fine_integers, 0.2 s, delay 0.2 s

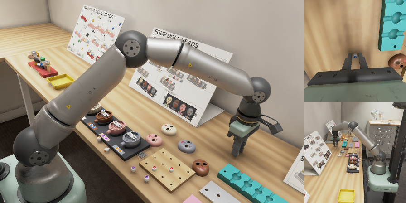R 540 -357 20, 0 0 -100, -100 1 0, 21. Base. Camera -98 -594 558, 60 61 -52, 73 -68 5
53975,-35663,2047,-22145,22276,-32,2101,0,0,0

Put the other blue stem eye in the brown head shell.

53968,-35656,2076,-22140,22279,-34,1,0,-14,0
